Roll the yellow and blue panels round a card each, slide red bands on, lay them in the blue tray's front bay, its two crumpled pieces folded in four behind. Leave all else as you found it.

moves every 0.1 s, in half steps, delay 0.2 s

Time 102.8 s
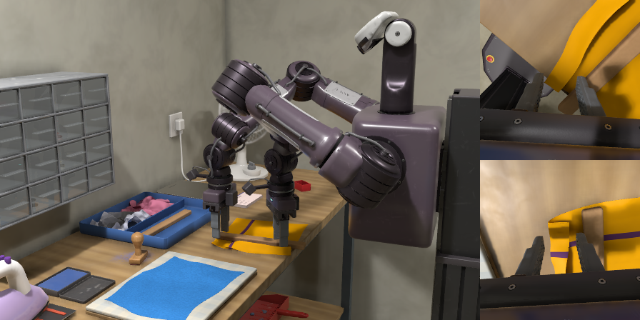C514 R489641597500600500541500591041e547543637 L528642584500600500483500599042e505533523

L502500498500536500500
L500500498500536500500
L500500500500532500500
L502500500500528500500
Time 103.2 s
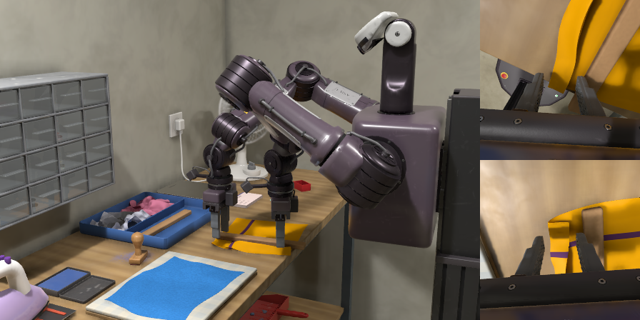C514 R489641597500600500541500591041e547543637 L528642583501600500511500599042e506532524

L502500498500520500500
L502500498500510500500
L502498500500504500500
hold
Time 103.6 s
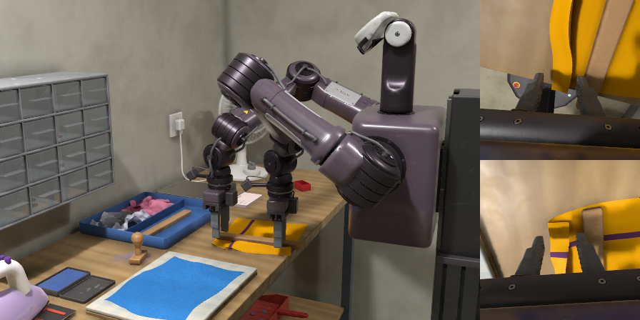C514 R489641597500600500541500591041e547543637 L528642583501600499526501596042e507531524

hold
hold
R502506498 L502506500
R502514498 L502512500
R504522498 L500520500
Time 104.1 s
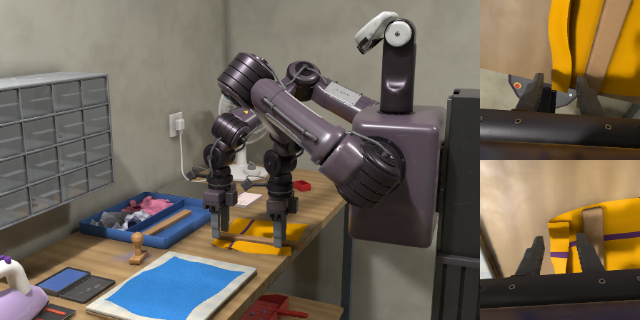C514 R489642597500600500541500591041e547543637 L528643584501600499527501596042e507531525

R504526498 L500524500e497508512
R504524498 L502520500
R502516498 L502514500
R502508498
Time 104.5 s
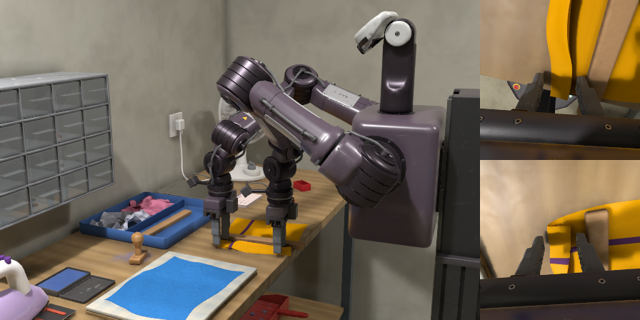C514 R489647597500600500541500591041e545546637 L528647584501600499527501596042e507533527

hold
hold
hold
R502498500500502500493 L502500500500500500493
hold
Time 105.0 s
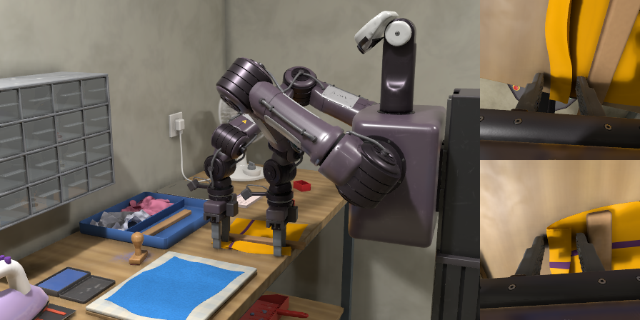C514 R489648597500600500541500591041e545547637 L528648584501600499527501596042e507534528

R502498498500500500500
hold
hold
hold
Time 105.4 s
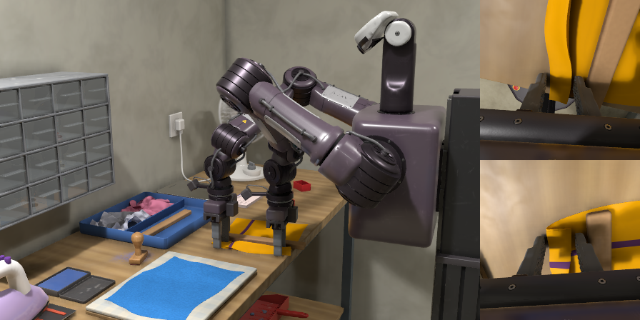C514 R489648597500600500542500591034e545547637 L528649584501600499527501596035e507534528

R500498498500500500495 L502498498500500502495
R500498496 L500498496
R500500496500500500492 L499498494502500500494
R499500494 L499500492
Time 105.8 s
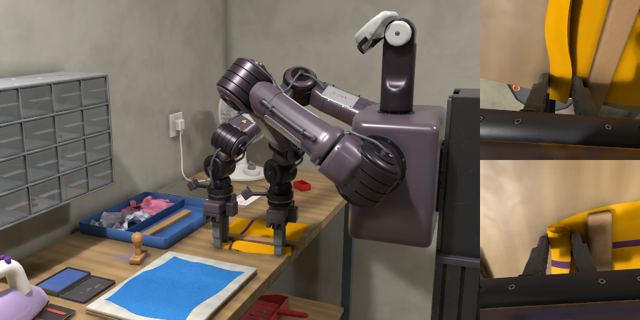C514 R489648597500600499542500591029e545547636 L528648584500600499527501596030e507534528

R499500494500500500495 L499500492500500500494
R499498494 L501498494
R499498494500500500494 L501498494500500500494
R499498494 L499498494
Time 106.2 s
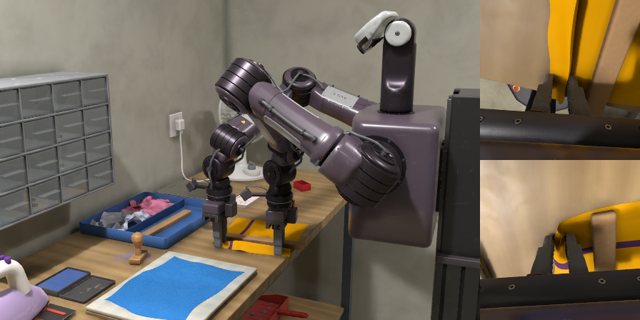C514 R488648595500600499542500591016e544547636 L527648582500600500527500596018e506533526

R499500494500500500497 L499500492500500500496
R499500494 L499500492
R499498494500500502495 L499500494500500500495
R499498494 L501498494
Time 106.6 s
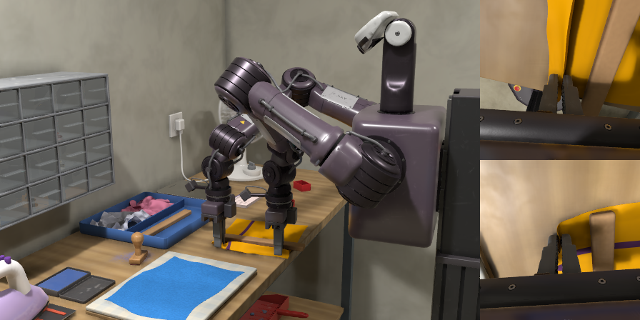C514 R488648594500600499542500591005e544547635 L527649581500600500527500596006e506533525

R499498494 L501498494
R499500494 L499498494
R500500496
L502500498
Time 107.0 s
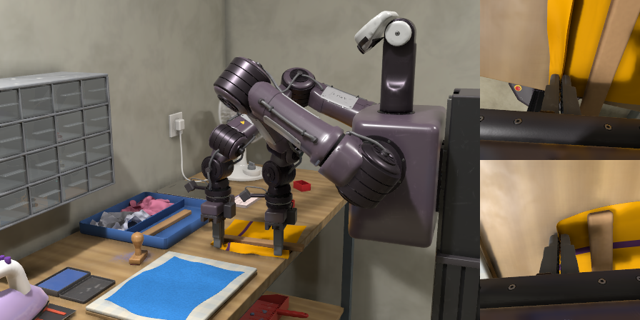C514 R487648593499600499542501591002e543547634 L527648580500600500527500596002e505533524

L502500498
hold
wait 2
R502498498 L500498496500504500500
R500496498502502500500 L497496490500508500500
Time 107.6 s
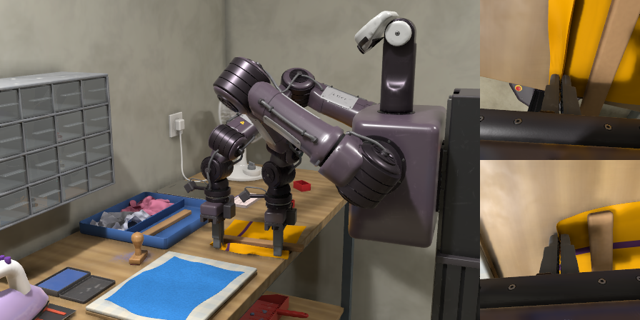C514 R487648593500600499542501591002e543547634 L527648580500600500527500596002e505533524

R500496496502504500500 L495496486500510500500
R500496496500506500500 L495496484500510500500
R500496496500506500500 L495496484500508500500
R500496496500506500500 L495498486500506500500
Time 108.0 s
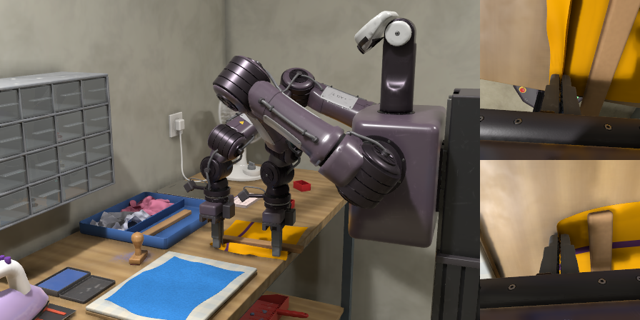C514 R487648592500600500544500590002e543547633 L525648577501600500533500594002e505532521

R499498494500506500500 L495500486500506500500
R499498492500506500500 L497500484500508500500
R499498494500506500500 L497498486500506500500
L497498488500504502500
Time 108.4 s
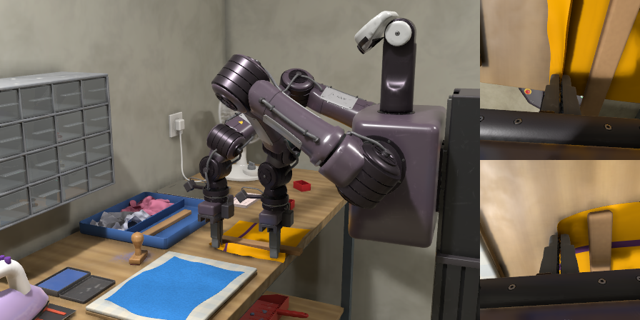C514 R486648591500600500548500588002e542548632 L524648574501600500538500592002e505531518

R502500498
L500500498500502500500
hold
R502498500
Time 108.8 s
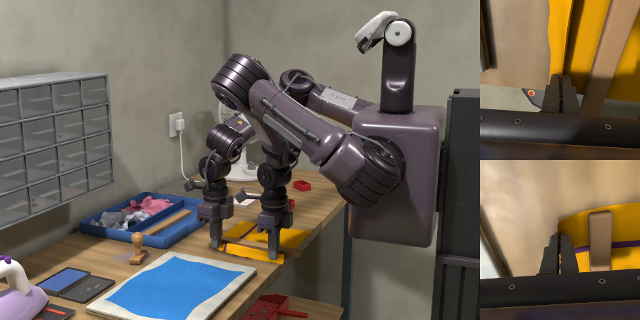C514 R486648591500600500549500587002e542548632 L523648573500600500540500592002e505531517

hold
Le492510497
Le481524494
Le477530490
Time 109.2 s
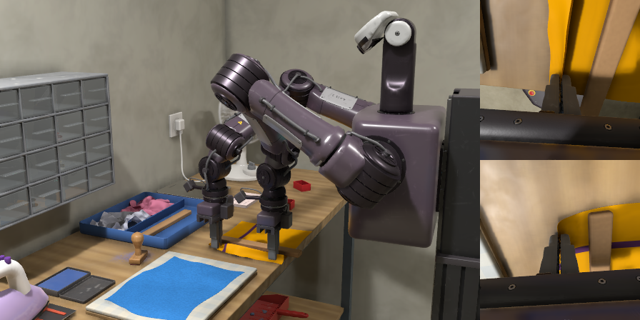C514 R486648591500600500549500587002e542548632 L523648573500600500540500592002e504532517

R502494502496498502500 L504494502498502502500
R504488504492494505500 L506488505494504502500
R507482509492494505500 L507484509490502505500
R509482511492498505500 L507484511490502505500
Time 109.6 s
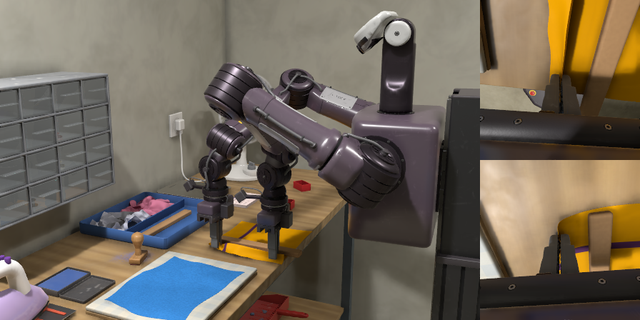C514 R486646591498600497547503588002e543547635 L524647573500600498541502591002e502535517

R507484511490500505500 L509484511490502505500
R507486511490500503500 L509484511492500505500
R509486513490500503500 L507486513490500505500
R509490515490500505500 L509490515490500505500
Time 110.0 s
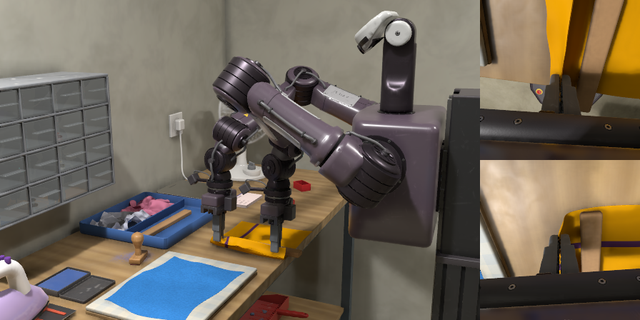C514 R488643594496599491546510588002e548546641 L525643576496599491542510590002e506532524

R511492515488500505500 L509492515490500505500
R511494515488500505500 L509494515488500505500
R509498515489500507500e527504534 L509496515488500505500
R509500515487500507500 L511500515487500507500
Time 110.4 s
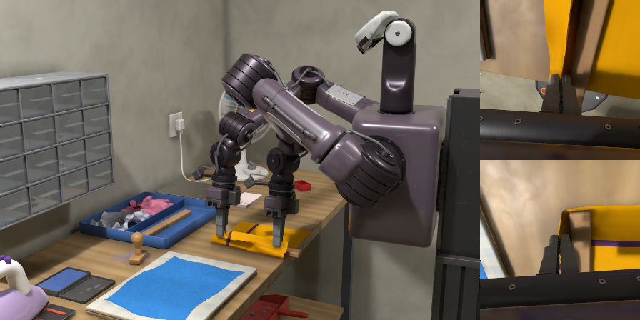C514 R489641597492598483546519587002e553547650 L526642579492598483541519589002e511532532

R509500513487502507500 L509502513487500507500
R509502513487502507500 L509504515489500507500
R509504513489500507500 L509506513489500507500
R507506511490500505500 L509506509490500505500e517520535
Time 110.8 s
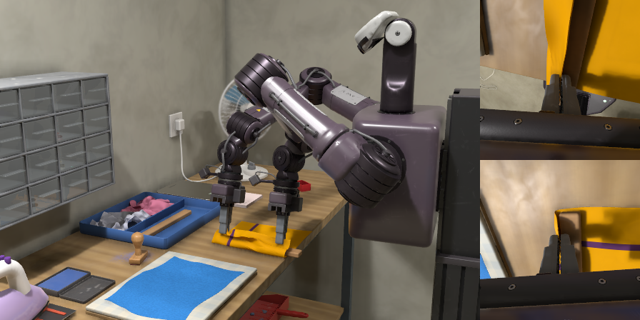C514 R491642601487595473545530584002e560549658 L528642583488596473540529587002e517533543

R504502506 L506502503e504518520
R502500500 Le501508508
hold
hold
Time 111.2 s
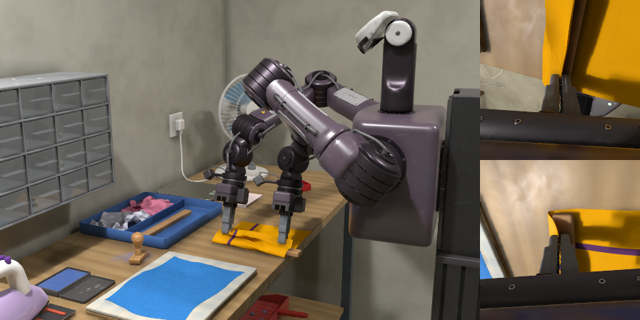C514 R492643603485594469544535583002e563551661 L529643585486594469539534586002e519535547

hold
R502498500 L502500504504500498500
R502500502498500502500 L505500508508500495500
R502500504496500502500 L507500509512500495500
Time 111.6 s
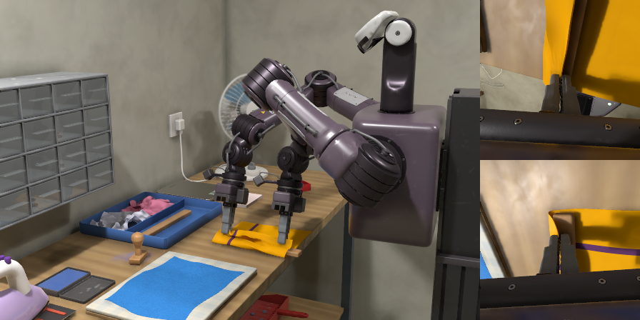C514 R492643603485594469544534583002e563551661 L530643585486594470539533586002e519535547

R504500504496500502500 L507500509512500495500
R504500502 L507500509512500495500
R504500502498500500500 L507500507510500495500
L504498504506500498500
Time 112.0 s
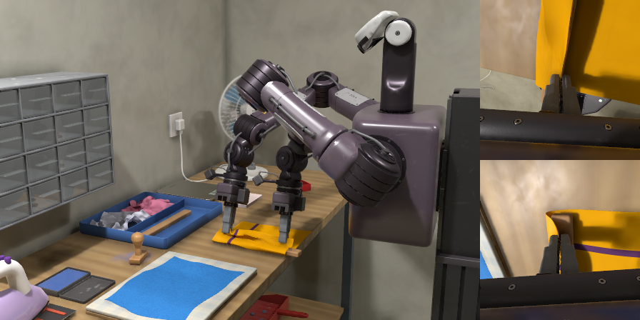C514 R493643604483593467544537582002e565552663 L531643588490597478540524588002e515536543

hold
hold
hold
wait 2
R500498496 L500500496
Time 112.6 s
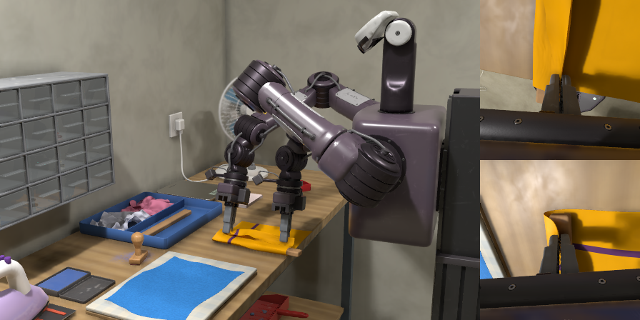C514 R493643605484593466544537582002e566552664 L531643589491598481540521589002e514536542

hold
L502500496
hold
hold
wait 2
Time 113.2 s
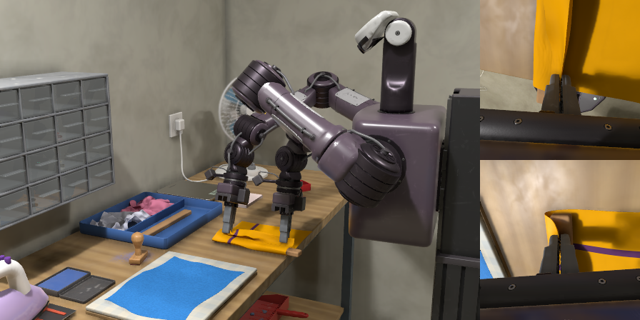C514 R493643604484593466544537582002e566552663 L531643589491598481540521589002e514536542

hold
R502498498500500500512 L502498498500502500512
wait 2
L500500496
hold
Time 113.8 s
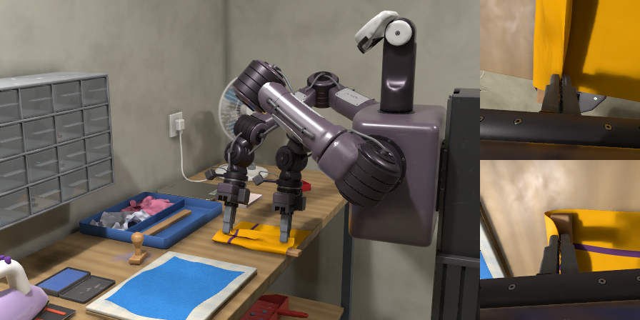C514 R493643604484593466544537582002e566552664 L531643589491598480541521589002e514536542

hold
hold
hold
hold
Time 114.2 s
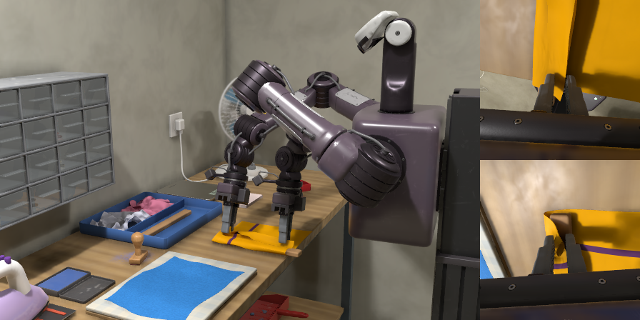C514 R493643604484593466544537582014e566552664 L531644588491598480541521589014e514536542

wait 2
R504500504 L504498504504500498500
R507500511502500500500 L507500509508500495500
R509498515504500500500 L509500513510498495500
R511498517506500498500 L509500515512498495500
R511498517508500495500 L509500517512500495500
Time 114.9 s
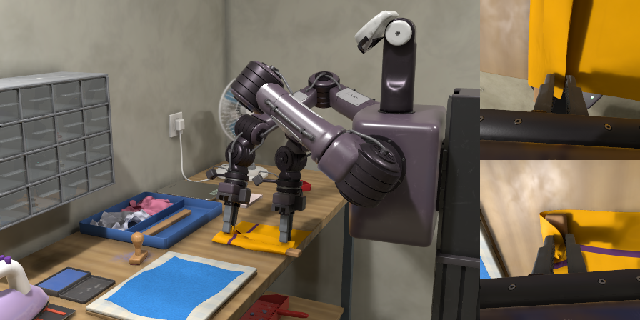C514 R494643607484593467544536582014e567552664 L532644591494599485541516590014e512537541

R511498517510500495500 L509500517512500495500
R512500519510500497500 L511500515512500495500
R512500519510500495500 L511498515512500495500
R512498519511500493500 L509494515510500495500
